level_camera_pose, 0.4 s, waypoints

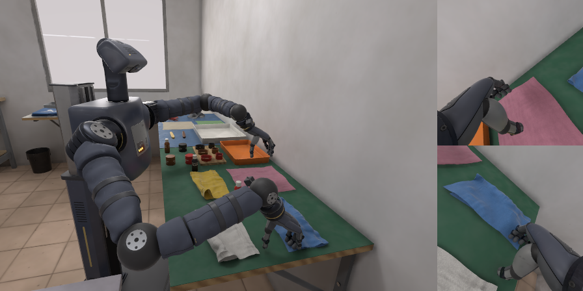R 194 502 566, -11 99 1, 93 10 35, 69, tips 15 5 125, 21 89 125, 4 87 125, -13 89 122, -28 91 109. L 207 375 982, 6 100 -3, -98 5 -18, 74, tips 15 -2 125, 21 -92 125, 4 -92 125, -13 -92 122, -27 -93 108. Base. Camera 522, 1 33 95, 100 -3 0
R549626392489599501593510535069t500500500i500500500m500500500r500500500l500500500 L552594496506600497402505482074t500500500i500500500m500500500r500500500l500500500 B500500500

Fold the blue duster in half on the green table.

R552626389489599501591510540071m498507500r500499500 L552594499506600497402505482075t500501500i500501500m500501500r500501500l500499499
